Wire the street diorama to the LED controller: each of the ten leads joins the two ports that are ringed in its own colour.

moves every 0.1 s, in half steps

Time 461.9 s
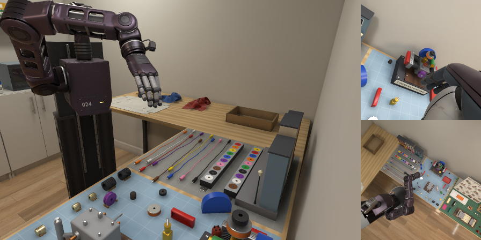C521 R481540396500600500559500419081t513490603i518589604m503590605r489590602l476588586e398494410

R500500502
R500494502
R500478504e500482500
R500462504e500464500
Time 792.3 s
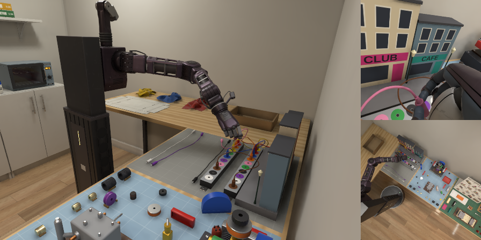C521 R558590444542590508521499402001t514530590i516549592m506538552r491536547l481535542e514539527

R544520513505522468500
R538532509503522466500
R532546507501522468500
R528558505501520472500
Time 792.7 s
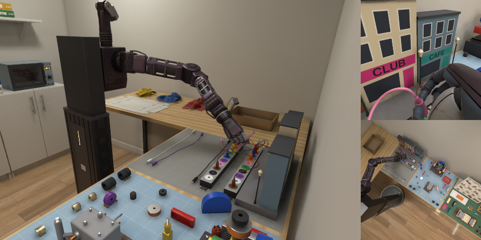C521 R569597446566576501502499400002t515529590i516549592m506538552r491536547l481535542e514543528

R524562503499516478500t502508496i501491495
R514558500498510486500
R506546500t502510496i501490494
R502530502t502509496i500491494
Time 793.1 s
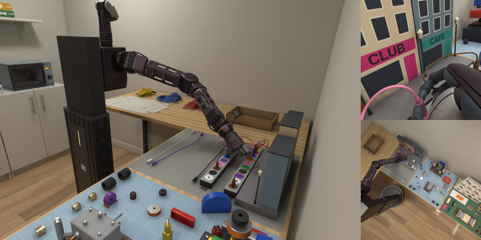C521 R574609446573568495494499400001t515530590i518549592m506538552r491536547l481535542e511554526

R500520502t500508497i499492496
hold
hold
R498498502
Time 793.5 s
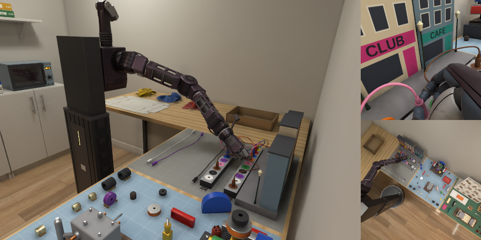C521 R574612446573568495495499400002t514529590i515549592m506538552r491536547l481535542e510556525

hold
hold
hold
hold
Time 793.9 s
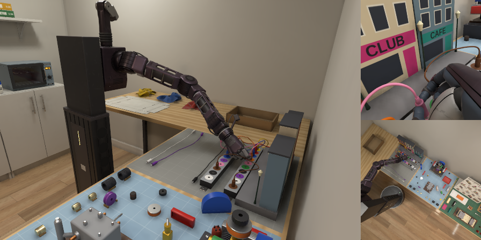C521 R574612446573568495495499400002t514529590i515549592m506538552r491536547l481535542e510556525

R500500502502500496500
R502502502504500492500
R504502502504500490500
R502502500502500490500
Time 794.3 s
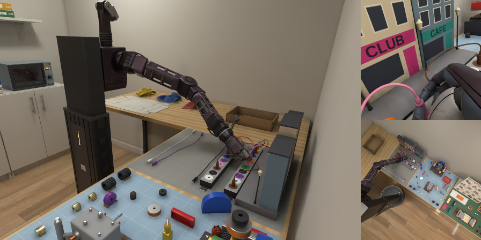C521 R575612446576565497495501400002t514529590i515549592m506538552r491536547l481535542e510558524

R500502502
hold
hold
hold
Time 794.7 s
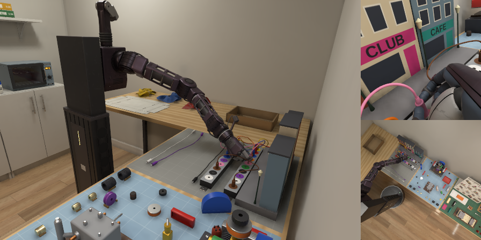C521 R575612446578563497495502400002t514529590i515549592m506538552r491536547l481535542e509560524

hold
hold
R496496500
hold
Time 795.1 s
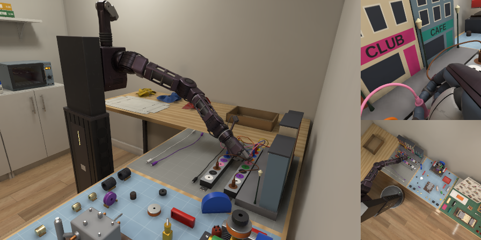C521 R575612446578563497495502400002t514529590i515549592m506538552r491536547l481535542e509560524

hold
hold
R500500502
R502502504
hold
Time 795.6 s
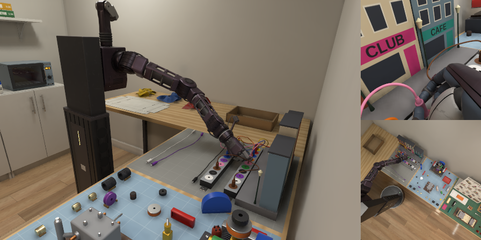C521 R575613446578563497495502400002t514529590i515549592m506538552r491536547l481535542e509560524

R500502502
R498502502
R498502502
R498502504
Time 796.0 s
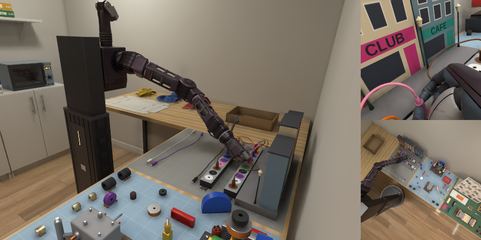C521 R575613446578563497495502400002t514529590i515549592m506538552r491536547l481535542e509560523

R498502502
R498504502
R498504500t502509496i502490495
Rt501511495i502489494
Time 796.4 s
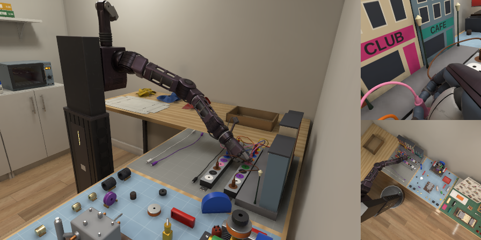C521 R575614446578563497495502400002t515529590i515549592m506538552r491536547l481535542e508561523

R498504502t502513493i503488492
Rt502514492i503486491
Rt502516491i504485490
Rt502517490i504484489
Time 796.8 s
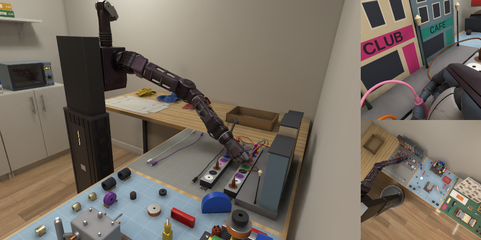C521 R575614446578563497494502400002t515529590i515549592m506538552r491536547l481535542e508561523

hold
hold
R498502506
hold
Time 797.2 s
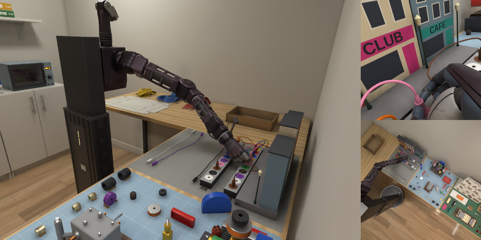C521 R575614446578563497494502400001t515530590i515549592m506538552r491536547l481535542e508561523

R496502506
R496502506t501516491i503485490
hold
hold
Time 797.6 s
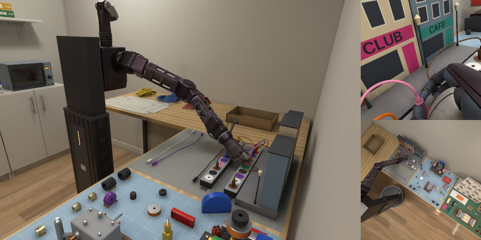C521 R575614446578563497494502400001t515530590i516549592m506538552r491536547l481535542e508561524

hold
hold
hold
hold
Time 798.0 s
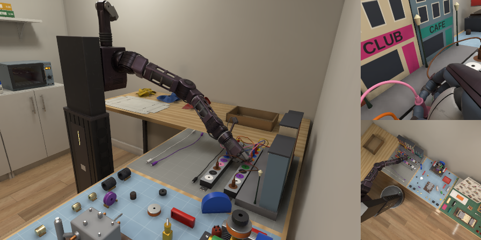C521 R575614446578563497495502400001t515530590i516549592m506538552r491536547l481535542e508561524

R496502504
hold
R494504502
hold
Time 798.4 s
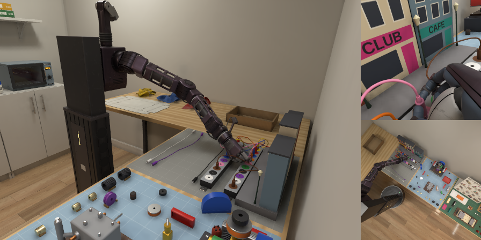C521 R574614446578563497495502400001t515530590i516549592m506538552r491536547l481535542e508562524

hold
hold
hold
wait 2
R498504506
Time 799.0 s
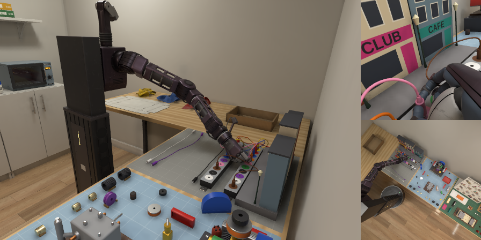C521 R574614446578563497494502400001t515530590i516549592m506538552r491536547l481535542e508562524

R498506506t502516490i503483489
R498508506
R498510506
hold
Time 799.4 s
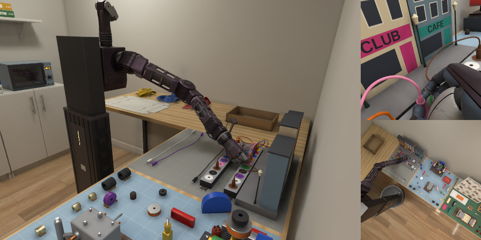C521 R574615446578563496494502400001t516530590i515549592m506538552r491536547l481535542e508562524

hold
hold
hold
hold
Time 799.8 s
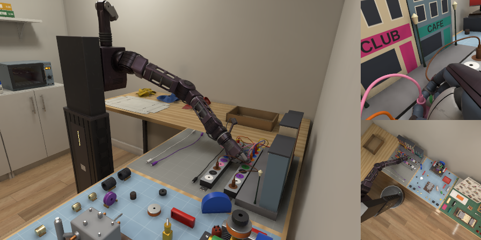C521 R574615446578563496494501400000t516530589i515549592m506538552r491536547l481535542e508563524

R500502504l500500501
R498500502t500512494i503487492m500500502r500500501
R498498502502496504500t499503498i501496496m500499505r500499504l501499502
R498496502502494510500t498496501i500504499m500498507r501498507l501498506
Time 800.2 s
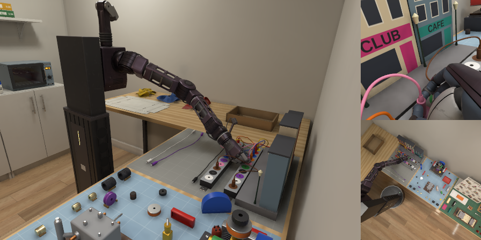C521 R574615446577564498495502400000t516530590i515549592m506537554r491536548l481535543e508562523

R498494502499490520500t498494501i499505499m500499507r500499504l501499504
R498490500499484526500i499505500m500500505l500499502
R496488500499482530500r500500502l500500501e507460472
R496488500497482530500t500499500i500501500e503474476
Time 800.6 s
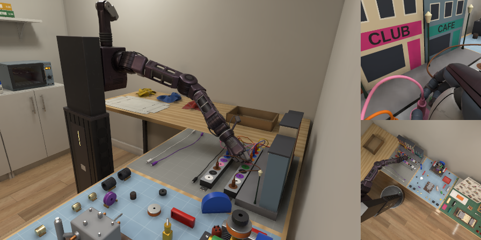C521 R574614446567574504504502400008t514525590i515554591m506536561r491535553l482533547e510554519

R496488500495482530500i500499500e499486482
R498490500495482530500r500500501l500500501e495498482
R496490500493482532500l500500501e493508484
R496490500493482532500t500501500
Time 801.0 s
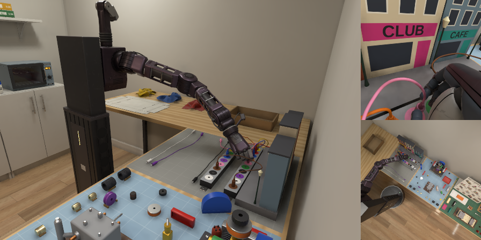C521 R573613446548587509516501401009t514524590i515554591m506536562r492534555l482533549e509552516

R498490502493482530500
R498490502491484526500l501500501
R496492502491488520500
R496494502496492514500
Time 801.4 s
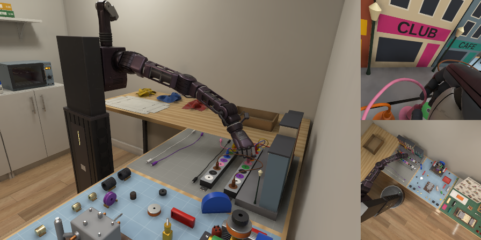C521 R572611446526596508529500404008t515525590i515554591m506536562r492534555l482533550e508553513

R496496502498496508500
hold
hold
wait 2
R498498504
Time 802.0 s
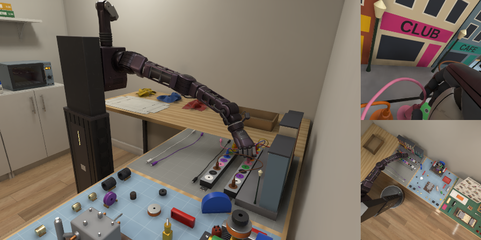C521 R572611445522597507530500405008t515525590i515554591m506536562r492534555l482533550e508553512

R498498506
hold
hold
hold
Rt500504500i501495500
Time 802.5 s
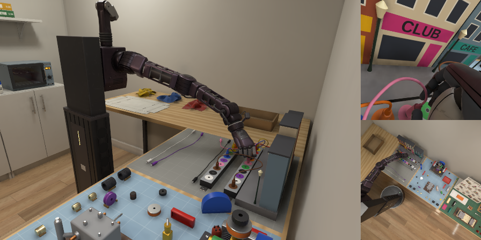C521 R572611446523597507530500405007t515525590i515554592m506536562r492534555l482533550e508553512

hold
Ri500495500
Rt500502500i500495500
R498496502t500502500i500495500
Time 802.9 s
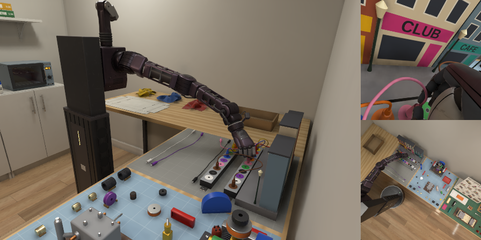C521 R572611446523597507530500405001t515529590i515548592m506536562r492534555l482533550e508553512

Rt500502500i501495500
Rt500503500i501495499
R496498504t500499500i500499500
Rt500503498i500496498
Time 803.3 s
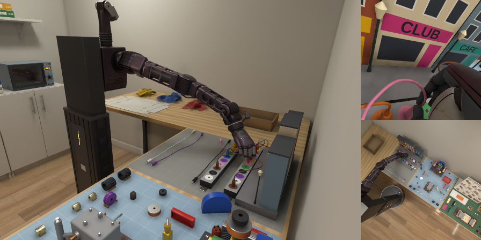C521 R572611446523597507530500405000t515530591i516545592m506536562r492534555l482533550e508553512

Rt501507497i501493496m500500498r500500498l500500498
Rt501509496i502492495m500500497
Rr500500498
Rm500500497r500500498l500500498
